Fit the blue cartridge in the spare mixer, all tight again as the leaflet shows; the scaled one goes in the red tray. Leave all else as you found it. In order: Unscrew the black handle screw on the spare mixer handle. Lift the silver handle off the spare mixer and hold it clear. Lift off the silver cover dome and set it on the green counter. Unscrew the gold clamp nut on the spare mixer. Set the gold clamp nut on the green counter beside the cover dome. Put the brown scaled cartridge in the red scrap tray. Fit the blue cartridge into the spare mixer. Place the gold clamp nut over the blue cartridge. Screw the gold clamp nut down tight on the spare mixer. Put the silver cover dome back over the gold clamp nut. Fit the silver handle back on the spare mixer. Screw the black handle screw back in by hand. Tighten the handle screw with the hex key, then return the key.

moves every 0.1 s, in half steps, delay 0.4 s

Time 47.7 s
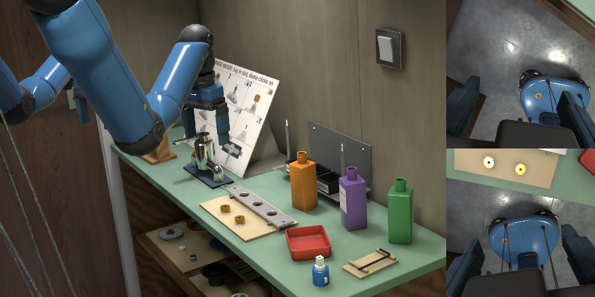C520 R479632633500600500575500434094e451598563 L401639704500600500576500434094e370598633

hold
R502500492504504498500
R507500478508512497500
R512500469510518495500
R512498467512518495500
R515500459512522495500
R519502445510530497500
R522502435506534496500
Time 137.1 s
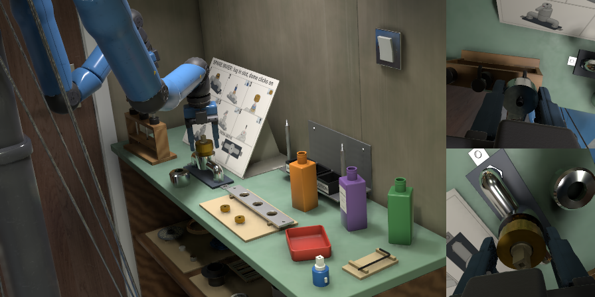C520 R471672730500600500400500508060e445606654 L434638776516597519547510412038e380617710

R500500500500498500460
hold
hold
R500500500500500500490
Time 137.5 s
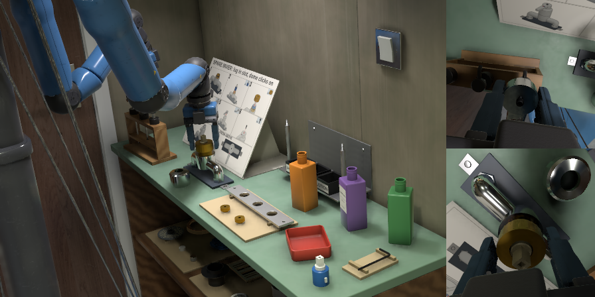C520 R471672729500600500400500510060e445606654 L434638776516597519547510412038e380617710

R500500500500494500490
R500500500500454500490
R500500500500412500500
R500500500500394500500
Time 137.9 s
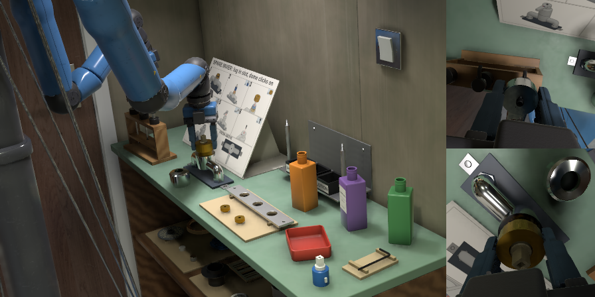C520 R471672729500600500400500509051e445606654 L434638776516597519547510412038e380617710

R500500500500392500500
R502500500500390500500
R502500500500390500500
R502500500500390500500
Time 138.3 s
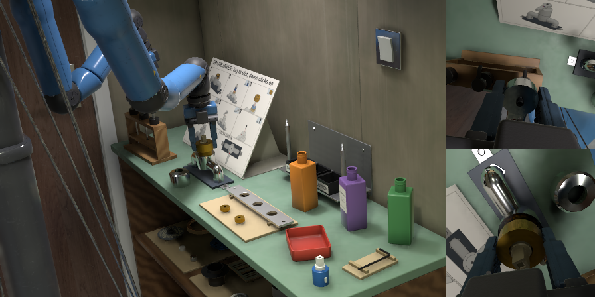C520 R471672729500600500406500466051e445606654 L434638776516597519547510412038e380617710

R502500500500390500500
R504500502500390500500
R504500502500390500500
R504500502500390500500
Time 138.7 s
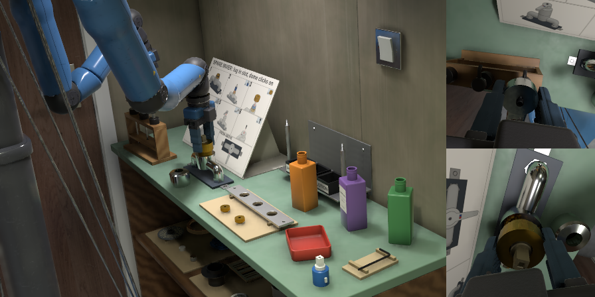C520 R470672729500600500462500408051e445606654 L434638776516597519547510412038e379617710

R504500504500392500500
R504500504500392500500
R502500504500390500500
R502500506500390500500
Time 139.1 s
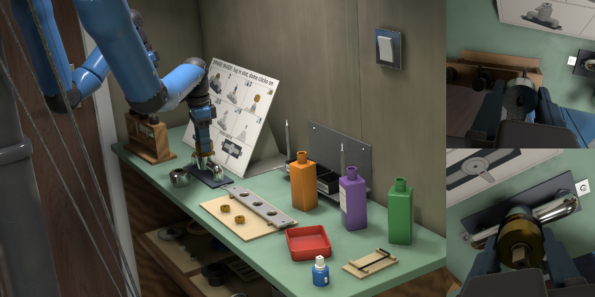C520 R470672729500600500543500410051e445606654 L434638775516597519547510412038e380617710

R502500506500390500500
R502500506500390500500
R500500506500390500500
R500500506500390500500
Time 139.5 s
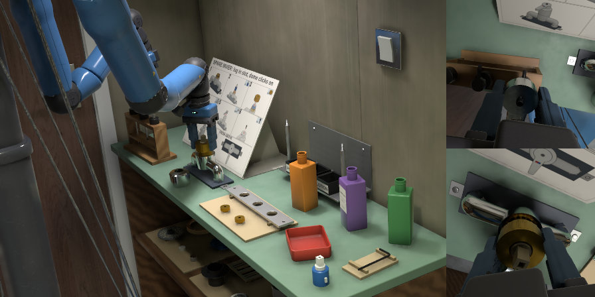C520 R471672729500600500596500471051e445606653 L434638775516597519547510412038e380617710

R500500506500390500500
R498502506500390500500
R498502504500390500500
R498502504500390500500
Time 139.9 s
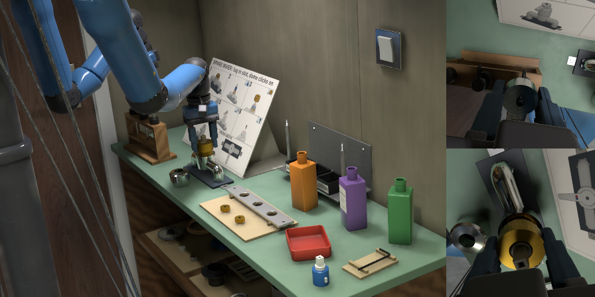C520 R471672729500600500586500551051e445606653 L434638775516597519547510412038e380617710

R498502504500390500500
R496502504500390500500
R496502502500390500500
R496502502500390500500
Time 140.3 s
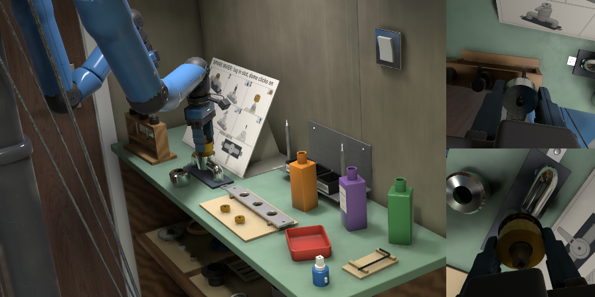C520 R471672729500600500520500598051e445606654 L434638776516597519547510412038e380617710

R498502502500398500500
R498502500500436500500
R498502500
hold
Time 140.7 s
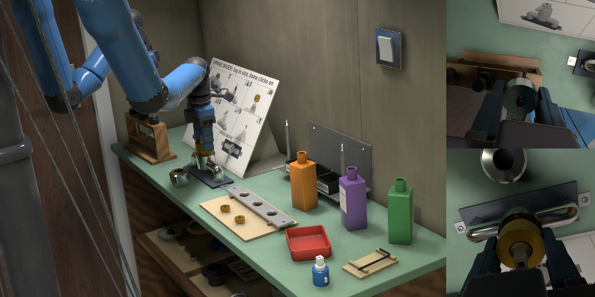C520 R471672729500600500441500581051e445606654 L434638776516597519547510412038e380617710

hold
R498502500500500500510
hold
hold
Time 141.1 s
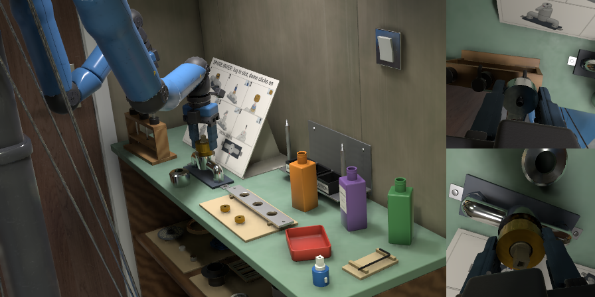C520 R471672729500600500415500552051e445606654 L434638776516597519547510412038e379617710

hold
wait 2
R500500500500526500500
R500500500500570500500
R500498500500600500500
